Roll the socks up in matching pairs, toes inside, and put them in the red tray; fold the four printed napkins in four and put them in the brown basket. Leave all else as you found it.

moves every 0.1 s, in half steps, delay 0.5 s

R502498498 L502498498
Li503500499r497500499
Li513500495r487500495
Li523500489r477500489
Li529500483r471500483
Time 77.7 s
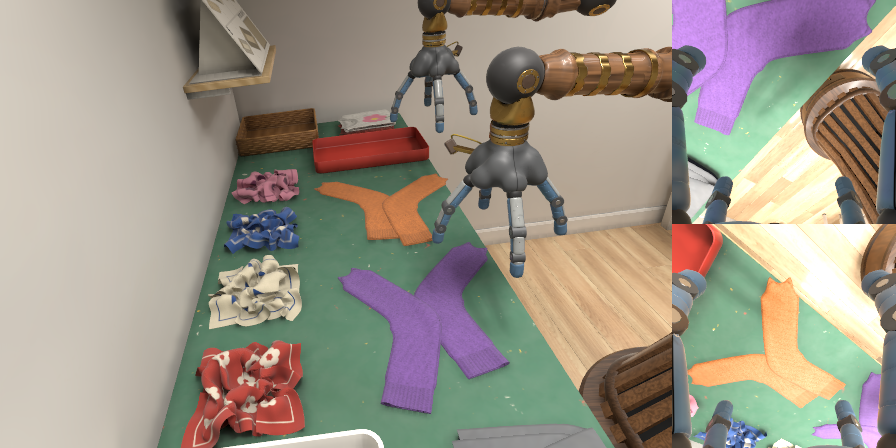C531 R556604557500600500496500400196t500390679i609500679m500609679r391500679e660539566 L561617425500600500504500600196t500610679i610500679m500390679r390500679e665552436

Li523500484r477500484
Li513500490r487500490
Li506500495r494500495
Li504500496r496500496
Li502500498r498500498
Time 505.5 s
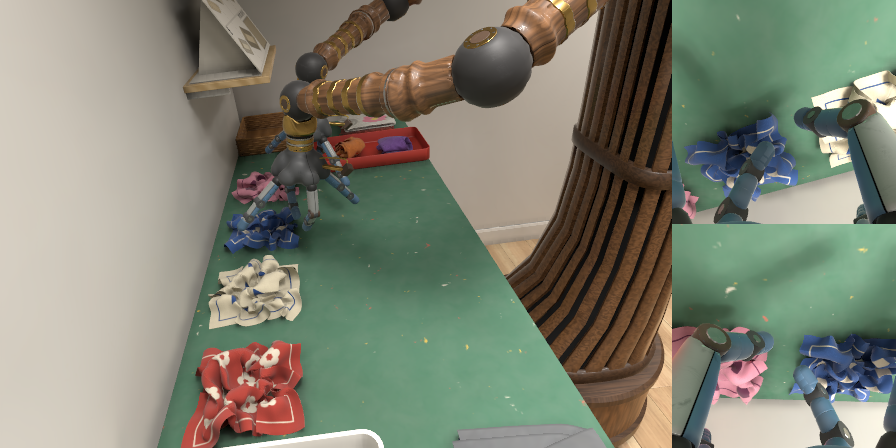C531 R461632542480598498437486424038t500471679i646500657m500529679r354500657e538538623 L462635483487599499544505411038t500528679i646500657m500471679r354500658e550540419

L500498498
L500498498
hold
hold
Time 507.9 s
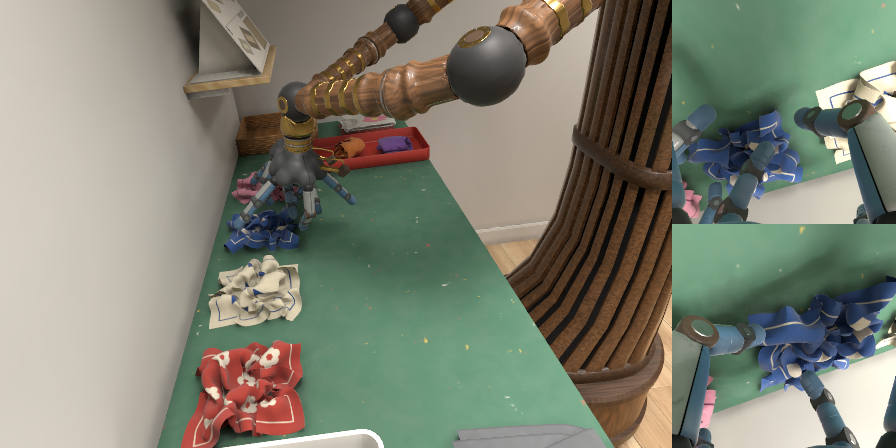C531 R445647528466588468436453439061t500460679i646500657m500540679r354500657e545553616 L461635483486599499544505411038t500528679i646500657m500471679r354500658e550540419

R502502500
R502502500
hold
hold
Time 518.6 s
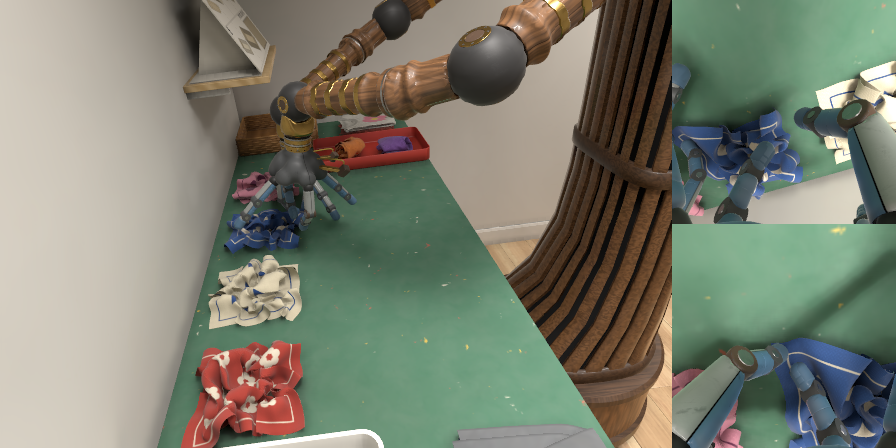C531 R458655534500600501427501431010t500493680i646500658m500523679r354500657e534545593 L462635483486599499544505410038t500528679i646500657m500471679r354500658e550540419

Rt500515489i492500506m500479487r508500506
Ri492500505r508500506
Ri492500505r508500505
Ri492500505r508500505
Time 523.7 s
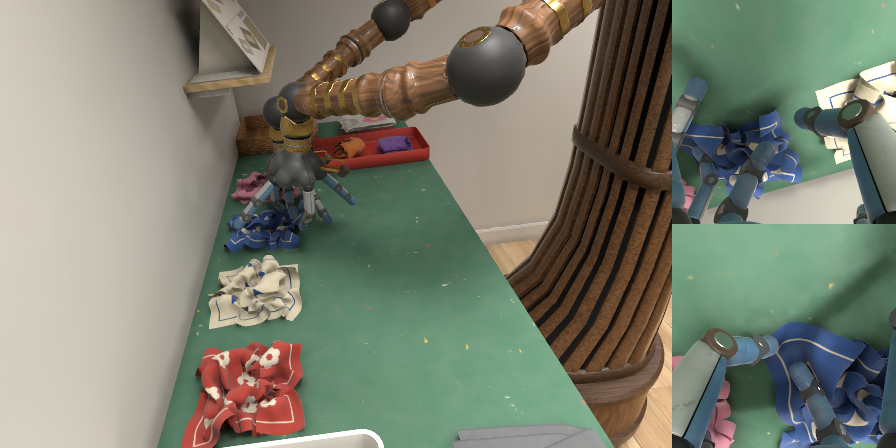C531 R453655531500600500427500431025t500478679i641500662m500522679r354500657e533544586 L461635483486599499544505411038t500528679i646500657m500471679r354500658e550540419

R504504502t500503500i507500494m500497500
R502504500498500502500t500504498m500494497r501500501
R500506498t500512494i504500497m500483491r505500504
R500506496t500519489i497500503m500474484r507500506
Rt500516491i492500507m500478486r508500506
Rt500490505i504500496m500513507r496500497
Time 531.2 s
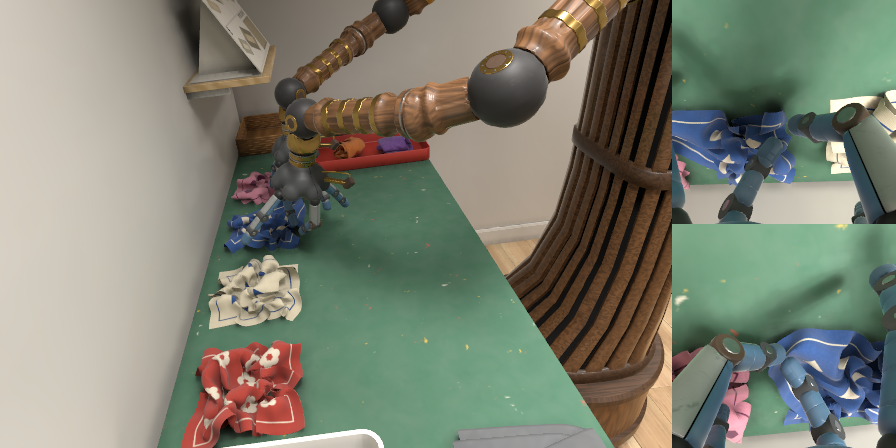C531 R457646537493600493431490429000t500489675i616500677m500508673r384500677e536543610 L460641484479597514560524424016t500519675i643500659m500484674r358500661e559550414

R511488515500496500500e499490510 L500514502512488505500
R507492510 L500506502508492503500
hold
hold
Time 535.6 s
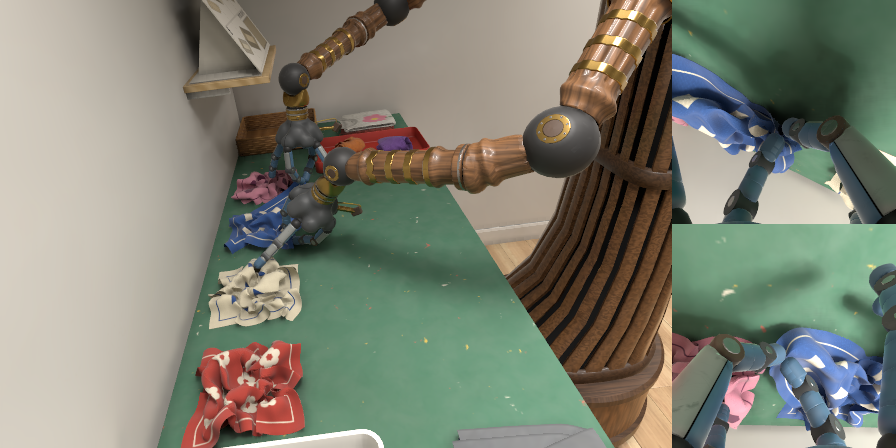C531 R460640546495599491448490415000t500489675i616500677m500508673r384500677e538540620 L456652491449579534566561456003t500510679i646500657m500488679r358500661e579571415

Lt500483491i496500503m500525486r499500499
Lt500475485i493500506m500536477r503500503
Lt500473483i492500506m500540473r507500505
Li492500506r508500506
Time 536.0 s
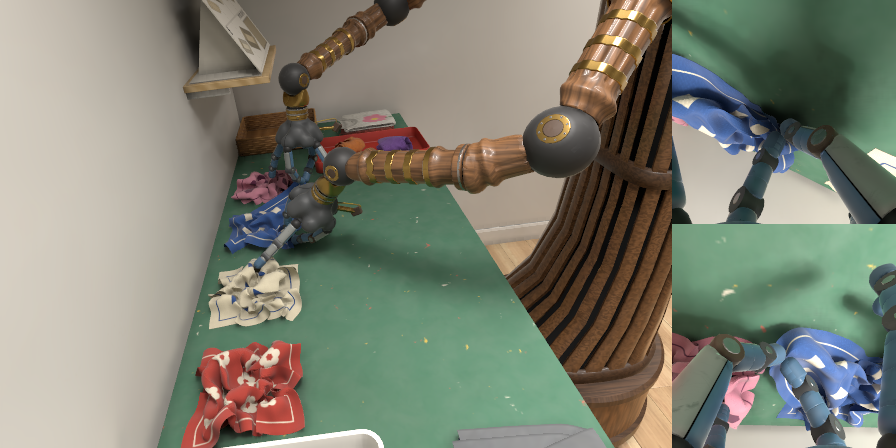C531 R460640546495599491448490415000t500489675i616500677m500508673r384500677e538540620 L456652491449579534566561456000t500507682i646500657m500489684r358500661e579571415

Li492500506m500539474r508500506
Li492500505r508500505
Li492500505r506500504
Li492500505
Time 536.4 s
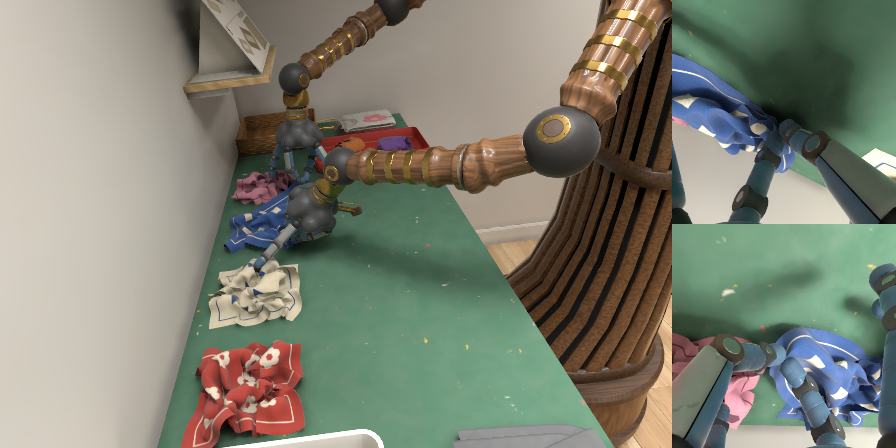C531 R460640546495599491448490415000t500489675i616500677m500508673r384500677e538540620 L456652491449579534566561456000t500506682i640500662m500490684r362500664e579571415

Li492500505r505500503
Li491500505r504500502
Li492500504
Li494500503r503500501
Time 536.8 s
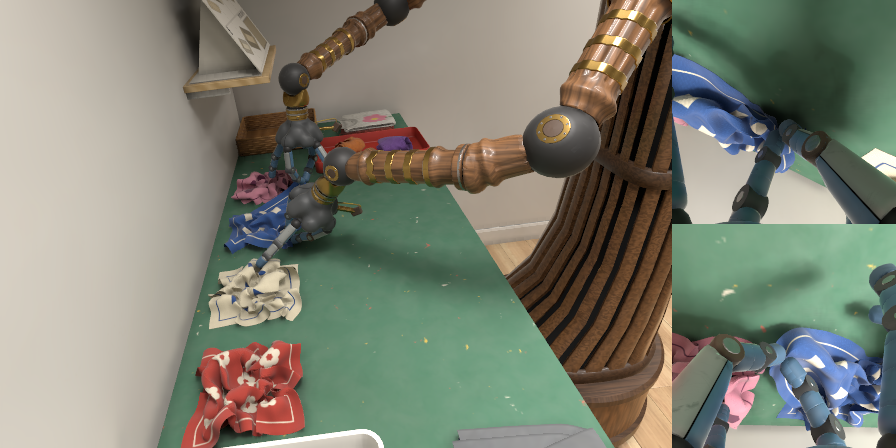C531 R460640546495599491448490415000t500489675i616500677m500508673r384500677e538540620 L456652491449579534566561456000t500506682i630500669m500490683r372500671e579571415

Li495500502r504500502
Lr504500502
Lr505500502
hold
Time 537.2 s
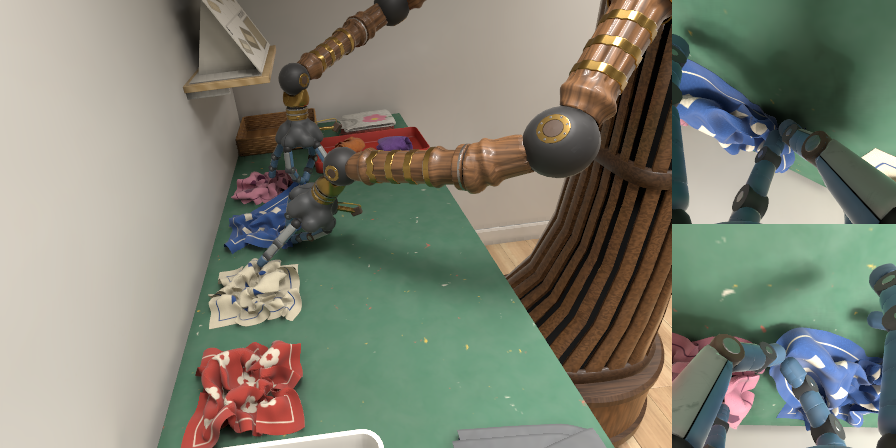C531 R460640546495599491448490415000t500489675i616500677m500508673r384500677e538540620 L456652491449579534566561456000t500506682i620500675m500490683r376500674e579571415

Lr503500501
Lr502500501
hold
hold
L506492500498502498500
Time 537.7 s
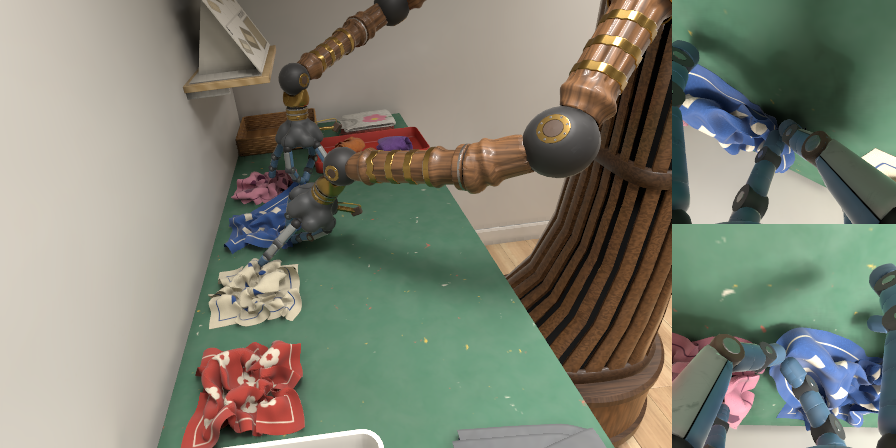C531 R460640546495599491448490415000t500489675i616500677m500508673r384500677e538540620 L456652491449579534566561456000t500506682i615500677m500490683r382500676e579571415

L510486497496502496500
L512484497496502494500
L512484497496504492500
L512484495496504492500
L512484497494502492500
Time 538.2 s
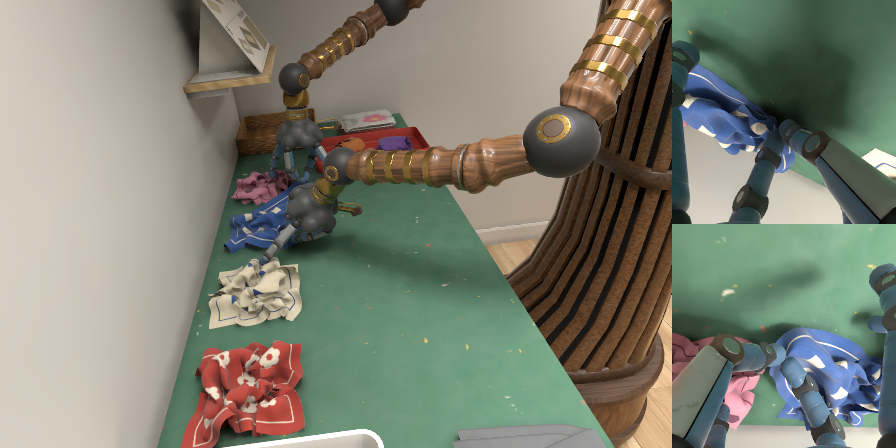C531 R460640546495599491448490415000t500489675i616500677m500508673r384500677e538540620 L456652491450580534566561456000t500506682i615500677m500490683r384500677e579571414

L512484497493502490500
L512484497495504490500
L512484497496504492500
L510484497496502492500
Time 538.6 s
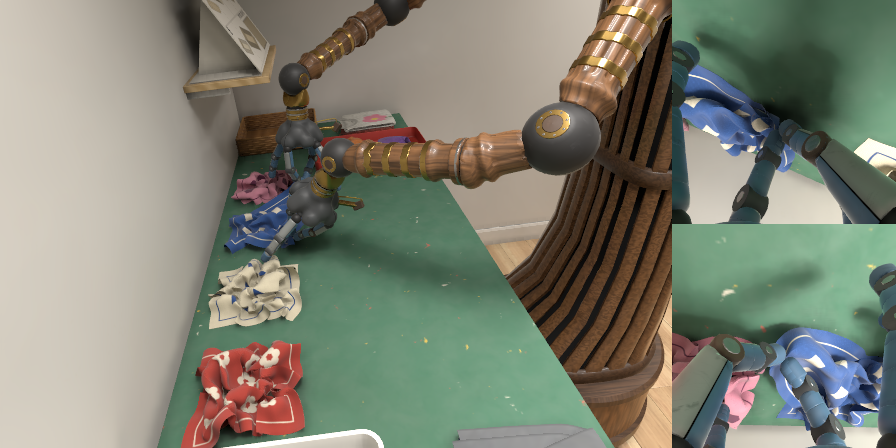C531 R460640546495599491448490415000t500489675i616500677m500508673r384500677e538540620 L458649490454583532568556452000t500506682i615500677m500490683r384500677e577568412

L508488500496502494500
hold
hold
hold
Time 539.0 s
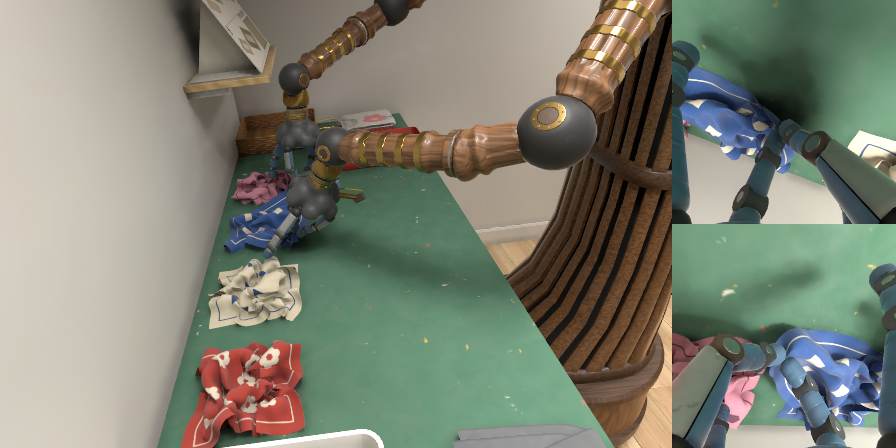C531 R460640546495599491448490415000t500489675i616500677m500508673r384500677e538540620 L461646489460587529570549448000t500506682i615500677m500490684r384500677e574565411

hold
Lt500474484
hold
hold
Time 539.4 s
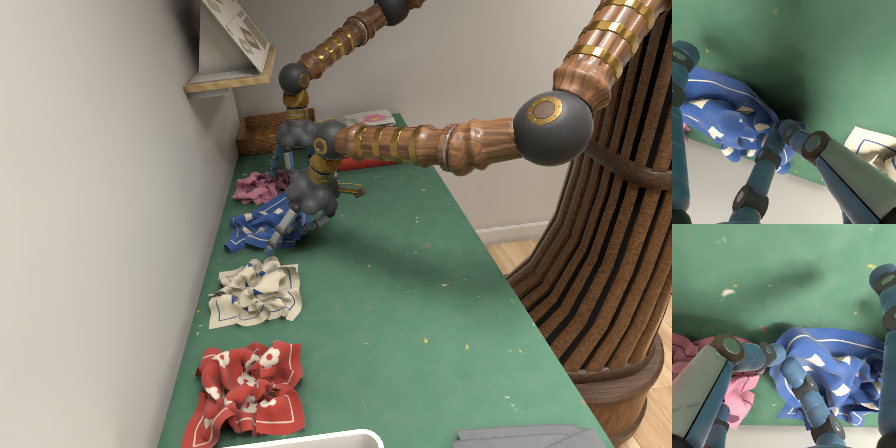C531 R460640546495599491448490415000t500489675i616500677m500508673r384500677e538540620 L461645489463588528571547447000t500506682i615500677m500490684r384500677e573563411

hold
hold
hold
hold
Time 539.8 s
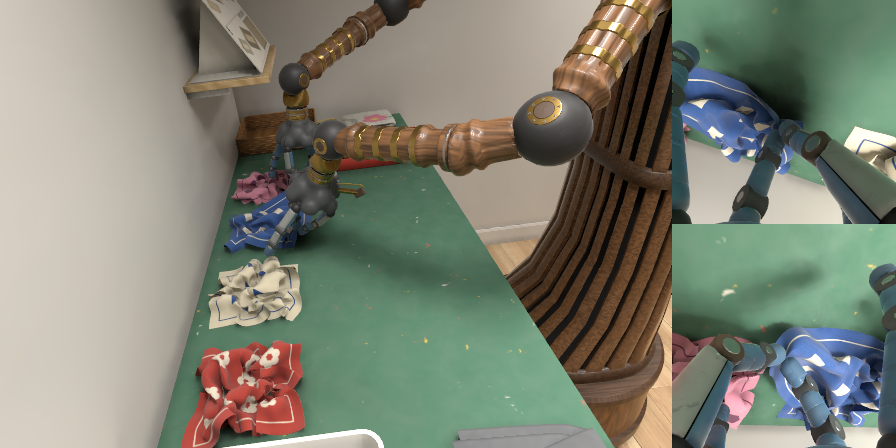C531 R460640546495599491448490415000t500489675i616500677m500508673r384500677e538540620 L461645489463588528571547447000t500505681i615500677m500489684r384500677e573563411

Lt500504499i510500495m500504496r490500495
Li519500490r482500490
Li522500487m500504496r478500487
Lt500500499i518500488m500506496r482500488
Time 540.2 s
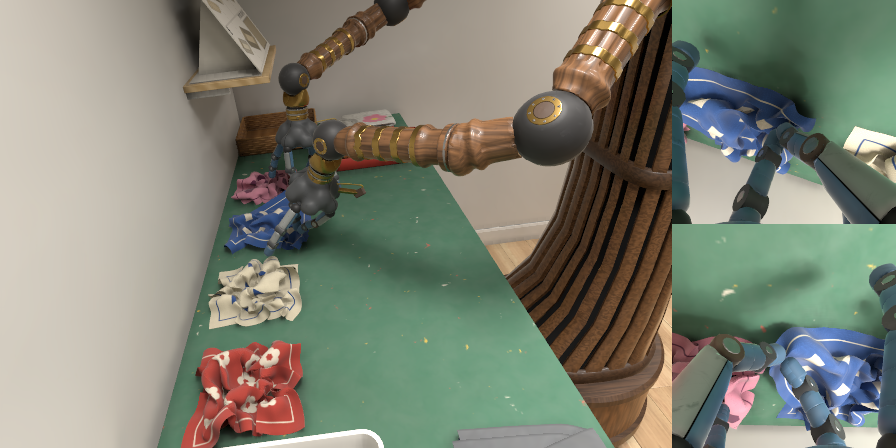C531 R460640546495599491448490415000t500489675i616500677m500508673r384500677e538540620 L461645489463588528571547447000t500502680i615500677m500490683r384500677e573563411

Lt500496498i504500497m500510494r496500497
Lt500498499m500507496r499500499
Li499500501m500506496
Lt500499499i502500499
Li503500498r498500499
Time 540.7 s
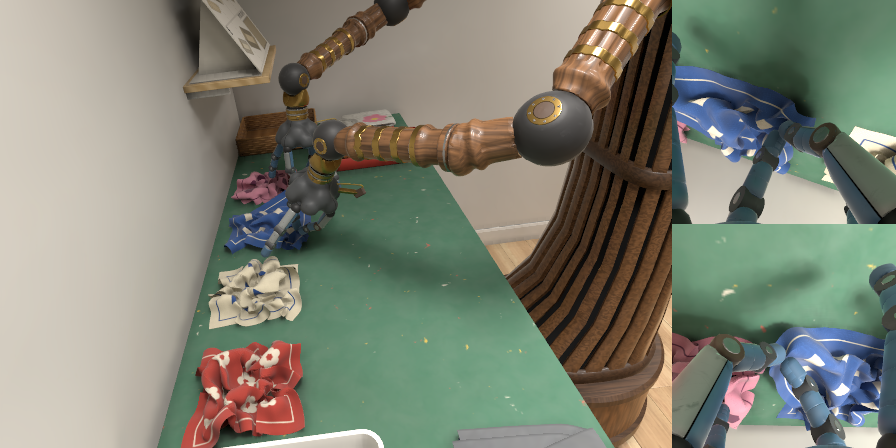C531 R460640546495599491448490415000t500489675i616500677m500508673r384500677e538540620 L461645489463588528571547447000t500506679i635500666m500490682r365500666e573563411

Li501500499
Lt500498499m500507496r501500500
Li498500502r501500500
Li496500503r502500501
R506494500 L506492500r504500503
R512484501496500502500 L514478499496504496500i499500500r505500504
R516474501492502504500 L520466499494510492500t500499499i498500501e475468490
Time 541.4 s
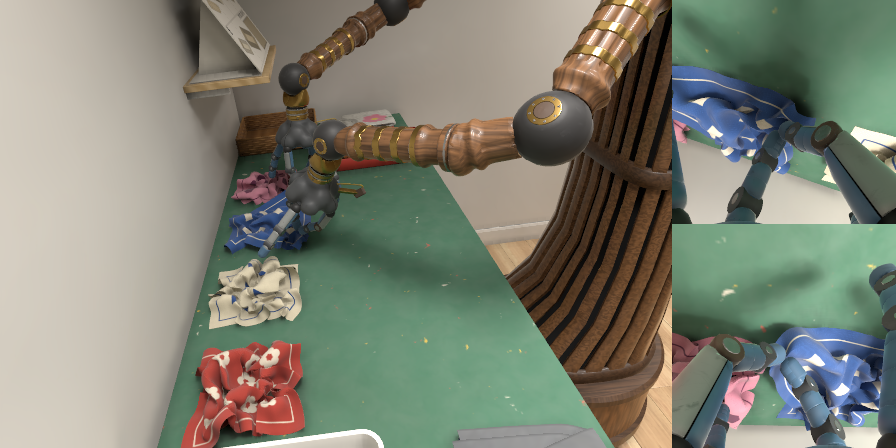C531 R460640546495599491448490415000t500489675i616500677m500508673r384500677e538540620 L461645489463588528571547447000t500506678i639500663m500490681r360500663e573563411

R518470501492502504500 L520460501491512491500i498500502
R518470501492502504500 L522462503491510491500i497500502r501500501
R518472501492502504500 L522462503491510489500t500499499r501500501
R520472501494502504500 L522462501491510489500i499500500m500506496
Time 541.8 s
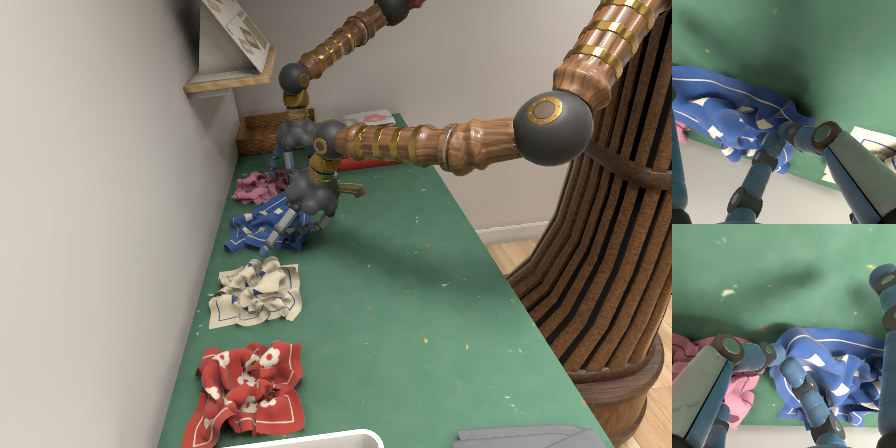C531 R460639545495599491448490415000t500489675i616500677m500508673r384500677e539540622 L462644488463589528571546447000t500506678i635500666m500490681r364500665e573563410

R518472499494502504500e509496523 L522462501493510490500i499500500
R518472499492500504500m500483489e509496523 L522462501493510490500t500499499
R518472499492500502500e513500523 L520462499491510491500
R522468499494502502500e511498519 L522460501493510490500r500500499
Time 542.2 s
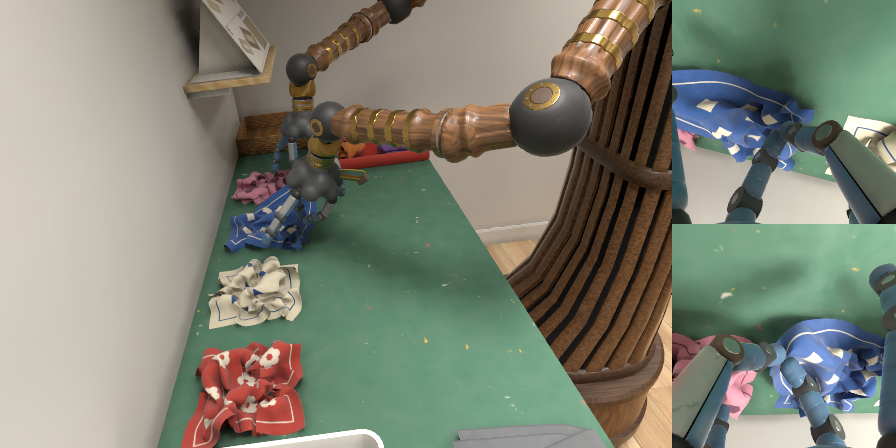C531 R464633545490598485447483417000t500489675i616500677m500508673r384500677e543540630 L467636488471592525569538439000t500506678i633500668m500491680r367500668e568556407

R526460500e507492520 L528456500
R530452500t500512492m500483488e503486518 L532450500498500498500m500505497r501500500
R534450498e501484516 L532450498
R534448496e501482514 L532450498
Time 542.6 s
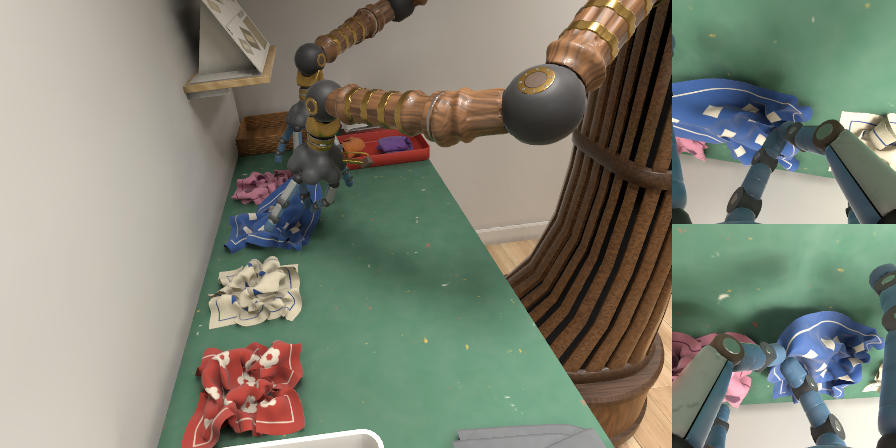C531 R467627545487597481447477418000t500488675i616500677m500508673r384500677e546539636 L471628488479595521567530432000t500506678i631500668m500491680r367500668e565550405

R532450498e501482514 L532450498
R530450500e501482514 L530450498
R532452500e499482512 L532452500t500500499
R532450498e499480512 L532450500
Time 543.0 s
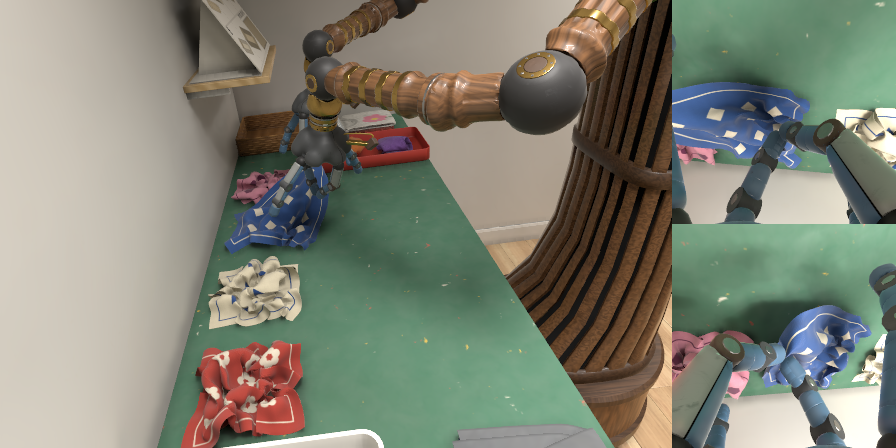C531 R473618545485597479447474419000t500488675i616500677m500507673r384500677e548537642 L477618488482597519565526429000t500507678i631500668m500491680r368500668e565546401

R532450498e499482510 L532450498
R532450498e499482510 L532450498
R532450498e499480510 L532452500
R532452498e498482508 L532452498
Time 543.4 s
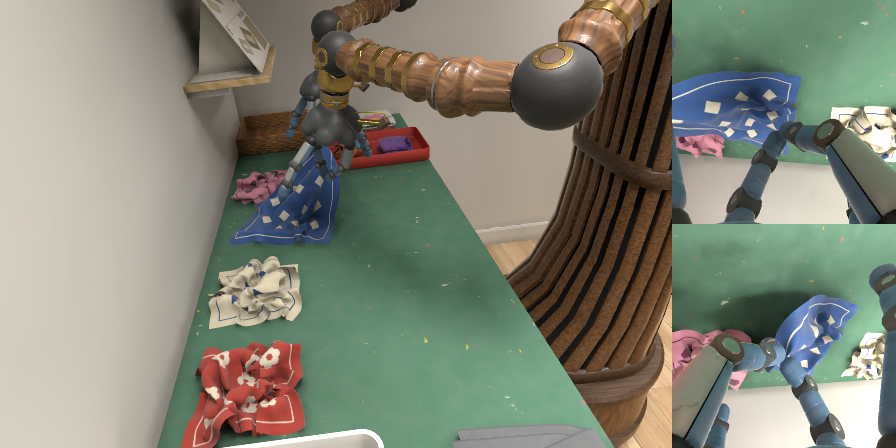C531 R480607544485597479447474419000t500488675i616500677m500507673r384500677e549533646 L484607488482597519565526429000t500507678i631500668m500490680r369500668e567543396

R534456498e498484508 L534454498
R536458498e498484508 L536458498
R536460498e498484506 L536460498
R536460496e498484506 L536460498
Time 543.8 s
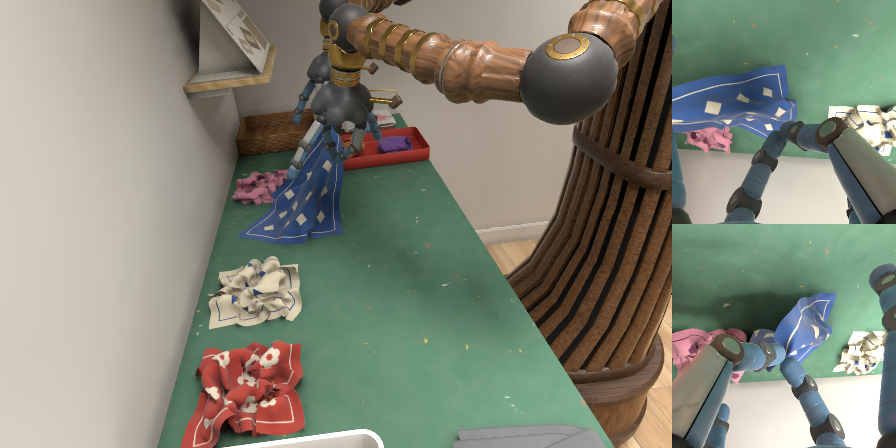C531 R486596544485597479447474419000t500488675i616500677m500507673r384500677e549528650 L491596487482597519565526429000t500507677i631500668m500491679r369500668e568540392

R536460496 L536460498
R536460498 L536460498e501480488
R536460498 L536460498
R530466498 L530466498
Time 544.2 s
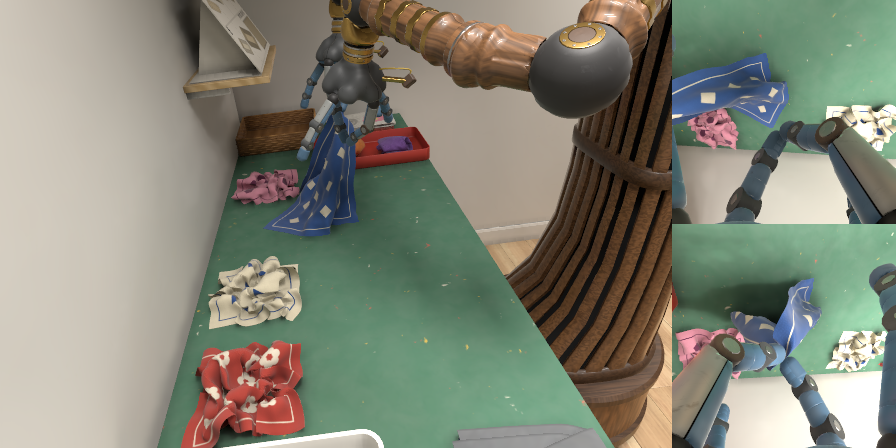C531 R494587544485597479447474419000t500488675i616500677m500507673r384500677e550524652 L498587487482597519565526429000t500507677i631500668m500491679r369500668e570537389

R518482499 L516482499
hold
L502500500
L502500500
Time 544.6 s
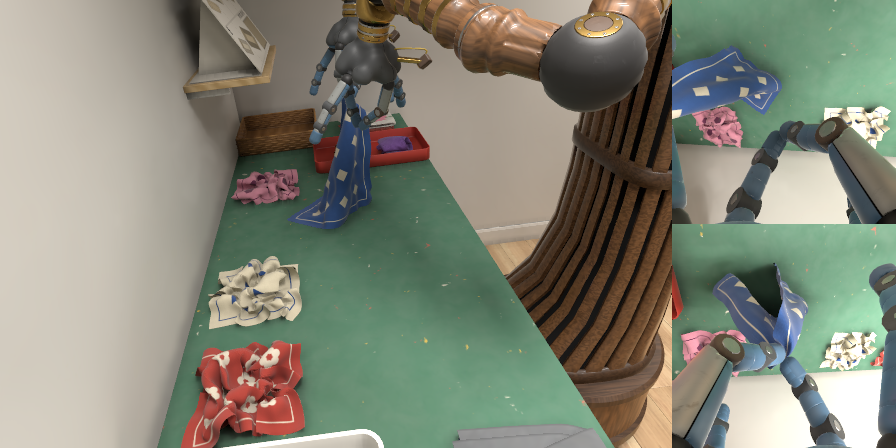C531 R501578543485597479447474419000t500488675i616500677m500507673r384500677e550521654 L505578486482597519565526429000t500507677i631500668m500491679r369500668e571533386

R502498500
hold
hold
hold
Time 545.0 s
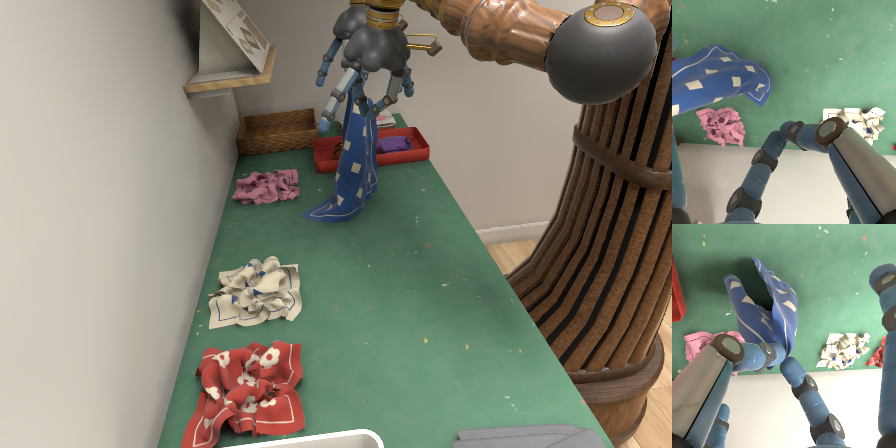C531 R504575543486597479447475419000t500488675i616500677m500507673r384500677e550520654 L508575486482597519565526429000t500507677i631500668m500491679r369500668e571532385

hold
hold
hold
hold
